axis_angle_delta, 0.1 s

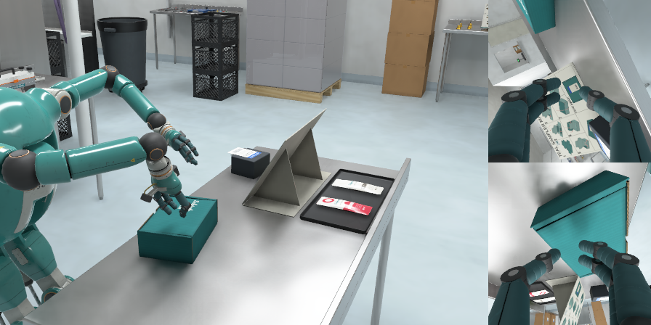R 635 -137 148, 9 38 -92, -92 39 7, 25, tips 0 -21 146, 12 21 146, -12 20 146. L 529 341 111, 78 -49 -38, -7 54 -84, 25, tips 0 22 146, 12 -20 147, -12 -21 146. Base. Camera 1084 -1325 797, -20 91 -37, 98 22 1

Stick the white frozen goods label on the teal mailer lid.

right position: 1.5 -0.7 0.3; rotation: 0.12 -0.21 0.97 15.9; gripper: 2.5; thumb: 0.0 0.0 0.0; index: 0.0 0.0 0.0; middle: 0.0 0.0 0.0
left position: 0.9 6.1 -0.3; rotation: -0.85 -0.14 0.50 8.9; gripper: 2.6; thumb: 0.0 0.1 0.0; index: 0.0 0.0 0.0; middle: 0.0 0.0 0.0
base: 0.0 0.0 0.0
